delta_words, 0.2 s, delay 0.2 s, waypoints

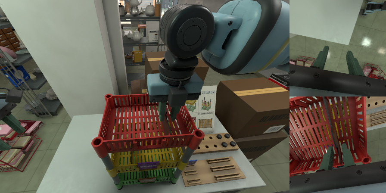R 63 247 213, 0 100 -1, 100 0 9, 22. L -384 305 180, 0 100 -1, 9 -1 -100, 45. Base. Head -7 40. Camera 658, 0 64 77, 100 0 0

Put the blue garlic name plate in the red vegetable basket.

R right 20 up 39 ccw 12 L right 0 tipaway 0 B500500500
